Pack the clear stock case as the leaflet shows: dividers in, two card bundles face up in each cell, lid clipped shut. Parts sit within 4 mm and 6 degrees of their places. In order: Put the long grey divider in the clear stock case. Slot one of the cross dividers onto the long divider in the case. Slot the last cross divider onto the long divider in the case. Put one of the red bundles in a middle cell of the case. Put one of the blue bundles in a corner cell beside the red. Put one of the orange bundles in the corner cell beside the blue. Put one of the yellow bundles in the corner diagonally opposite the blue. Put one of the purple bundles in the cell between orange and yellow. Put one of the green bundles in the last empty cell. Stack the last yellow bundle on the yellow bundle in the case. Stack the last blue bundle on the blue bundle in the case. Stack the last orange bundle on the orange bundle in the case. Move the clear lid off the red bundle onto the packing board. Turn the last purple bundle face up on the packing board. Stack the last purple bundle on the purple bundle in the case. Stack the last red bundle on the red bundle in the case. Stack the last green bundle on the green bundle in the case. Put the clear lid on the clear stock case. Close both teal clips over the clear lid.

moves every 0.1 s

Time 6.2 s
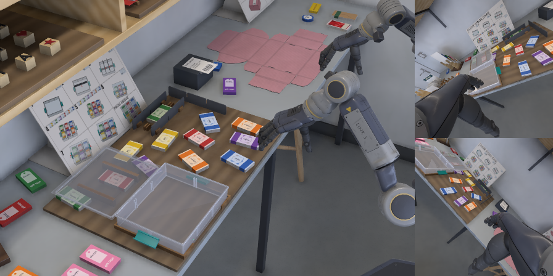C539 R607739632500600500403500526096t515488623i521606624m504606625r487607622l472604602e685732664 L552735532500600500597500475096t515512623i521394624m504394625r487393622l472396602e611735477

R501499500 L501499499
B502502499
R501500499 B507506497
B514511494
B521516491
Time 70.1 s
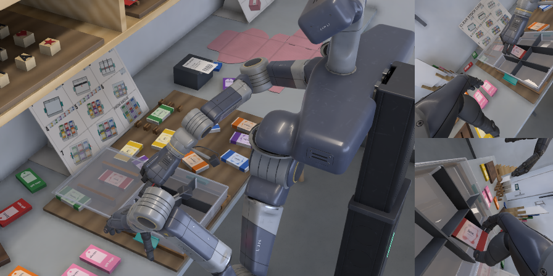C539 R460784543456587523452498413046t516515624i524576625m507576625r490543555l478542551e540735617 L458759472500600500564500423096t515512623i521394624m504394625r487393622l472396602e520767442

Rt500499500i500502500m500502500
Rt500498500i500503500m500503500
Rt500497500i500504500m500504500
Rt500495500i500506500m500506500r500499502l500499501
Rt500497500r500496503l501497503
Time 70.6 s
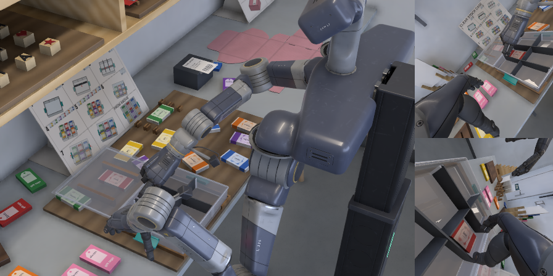C539 R461784543456587523452498413057t515510624i524582626m507582625r490542556l478541551e540735617 L458759472500600500564500423096t515512623i521394624m504394625r487393622l472396602e520767442

Rt500499500r500499505l500499504
R502497501t500498500i500504500m500504500r500499504l500499503
R503488504499501499500r500500507l500501504
R505480511498502499500l501499504
R511481526497505498500l501499504
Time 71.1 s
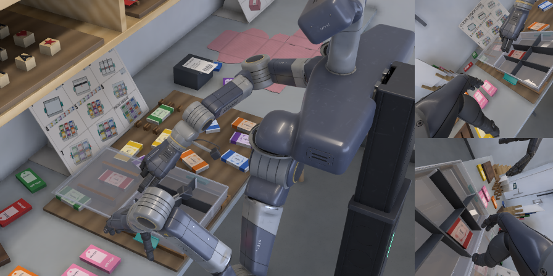C539 R462778546458588522450497414063t515508624i524586626m507586625r490540565l479539558e541733619 L458759472500600500564500423096t515512623i521394624m504394625r487393622l472396602e520767442

R516487542496509496500e526495527
R518494550495511495500e533498529
R520502551494511495500e538502526
R520506550494511495500
R519507550495511495500
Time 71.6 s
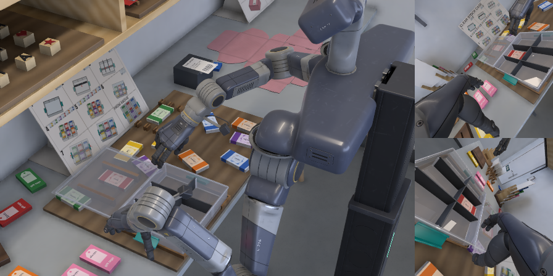C539 R472778573470593520433494426064t515508624i524586626m507586625r490540566l479539559e560734633 L458759472500600500564500423096t515512623i521394624m504394625r487393622l472396602e520767442

R519508550495511495500
R519508550495510495500e539501513
R519508551495510495500e537498511
R519508552495511495500e535498508
R519507551495511495500e533500505
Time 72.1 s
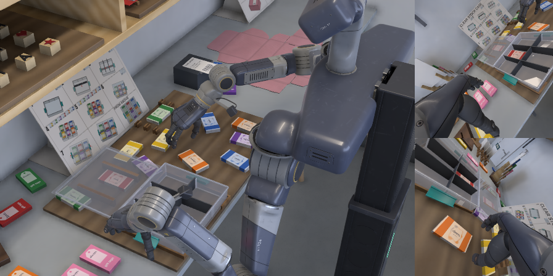C539 R483783601482597515419494442064t515508624i524586626m507586625r490540566l479539559e582735640 L458759472500600500564500423096t515512623i521394624m504394625r487393622l472396602e520767442

R518507551495511495500e529500503
R518508550495511495500e525501501
R519508551495511495500e523500500
R519507551495511496500e520500499
R519507551495511496500e516500499
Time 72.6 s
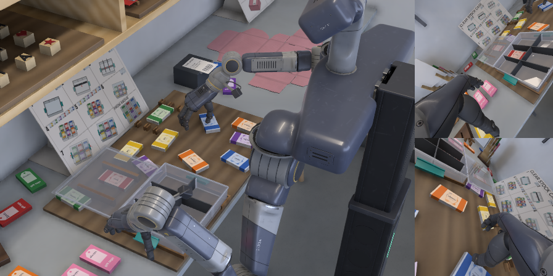C539 R493787629493599507408496461064t515508624i524586626m507586625r490540566l479539559e596735640 L458759472500600500564500423096t515512623i521394624m504394625r487393622l472396602e520767442

R519508550495511495500e511500499
R518507548495510495500e507499500
R514506537496508497500e503499500
R510504525497505498500e501500500
R506502512499503498500
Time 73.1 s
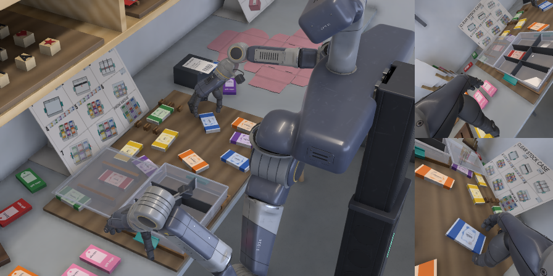C539 R501791649500600499403500475064t515508624i524586626m507586625r490540566l479539559e601735640 L458759472500600500564500423096t515512623i521394624m504394625r487393622l472396602e520767442

hold
hold
R500499499
hold
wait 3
R500499499
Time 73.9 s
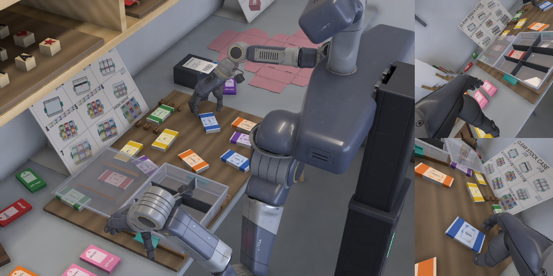C539 R501791649501600500403501475064t515508624i524586626m507586625r490540566l479539559e600735640 L458759472500600500564500423096t515512623i521394624m504394625r487393622l472396602e520767442

hold
R500500499
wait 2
R501499499
R501502499t500505500i500496500m499495500
R501509499
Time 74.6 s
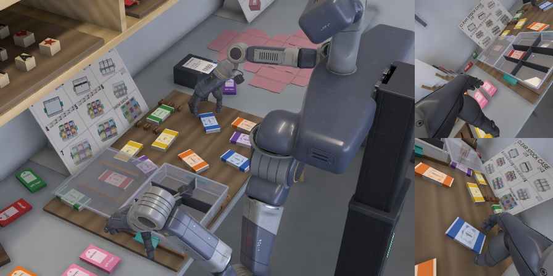C539 R501792649500600500403500475060t515510625i524585626m506584625r490540566l479539559e600735640 L458759472500600500564500423096t515512623i521394624m504394625r487393622l472396602e520767442

R501512499i500496500m500495500
R501510500t500504500i500495500m500495500
R501506500t500504500i500495500m500495500
Rt500504500i500495500m500495500
Rt500504500i500495500m500495500
Rt500499500i500494500m500499500
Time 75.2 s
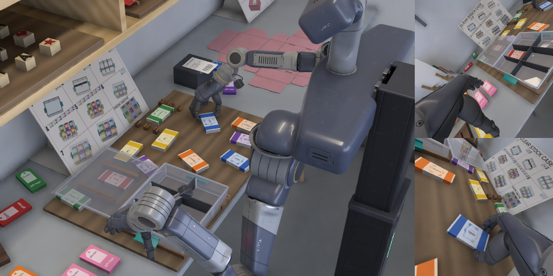C539 R501796649500600500403500475047t515514625i524577626m506577626r490540566l479539559e600738639 L458759472500600500564500423096t515512623i521394624m504394625r487393622l472396602e520767442

Rt500502500i500499500m500499500
Rt500508499i499498499m500497499r500500499l500500499
Rt501513498i499497499m500495498r500500497l501500497
Rt501513498i499495499
Rt501512498i500493499m500494498r500500497l501501497
R500494497500499501500m500493499r500500497l501500497
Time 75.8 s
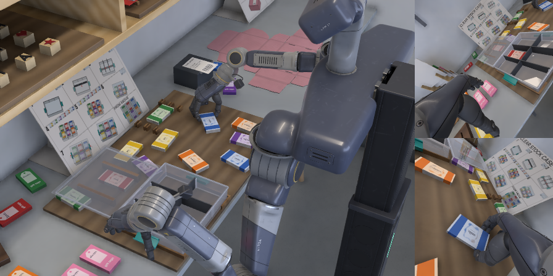C539 R501796649501600500403501475046t515516624i524577625m506577625r490540563l479539556e600738639 L458759472500600500564500423096t515512623i521394624m504394625r487393622l472396602e520767442

R498486492501498501500
R494480481503495502500r500500497l500500498e501491504
R490478466505492504500e499491504
R487480457506490505500r500501497l500501498e495492504
R485483453506488505500
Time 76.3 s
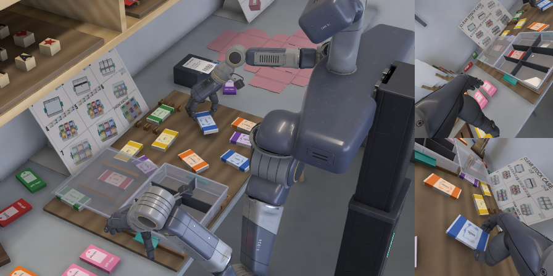C539 R496786636495600507407497464046t515515624i524576625m506576625r490540559l479540553e600734640 L458759472500600500564500423096t515512623i521394624m504394625r487393622l472396602e520767442

R485485452507488505500
R485486452507488505500r499501498l500501499
R485486453506488506500e481496502
R486486453506488506500e477494502
R486487452507488506500e473495501
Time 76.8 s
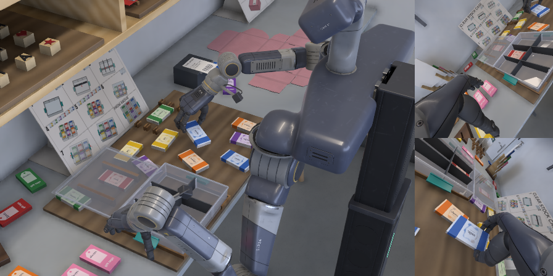C539 R487779610482597517418495443046t515515624i524576625m506576625r490541556l479541551e590732642 L458759472500600500564500423096t515512623i521394624m504394625r487393622l472396602e520767442

R485487452507488506500r500502499l500501499
R485487453507488505500
R486487453507488505500
R486487453506488506500e464494493
R486487453506488506500e462492491
